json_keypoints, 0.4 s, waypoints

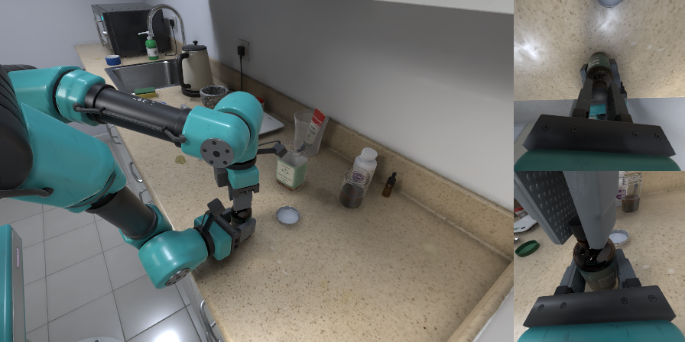R 652 -257 47, 98 13 -14, 13 -99 0, 47. L 647 -257 119, 0 0 -100, -26 -97 0, 24. Camera 421 -617 518, 48 64 -61, 81 -59 2
{"right": {"points": [533.7, -272.4, 64.5, 647.3, -224.1, 47.6, 655.7, -290.6, 47.3]}, "left": {"points": [646.7, -257.2, 238.7, 641.1, -278.5, 118.7, 652.4, -235.9, 118.8]}}

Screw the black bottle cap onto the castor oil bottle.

{"right": {"points": [531.7, -271.4, 63.9, 645.8, -227.7, 47.3, 653.3, -284.6, 47.8]}, "left": {"points": [647.2, -258.0, 236.6, 640.4, -265.5, 116.6, 655.7, -251.8, 116.6]}}
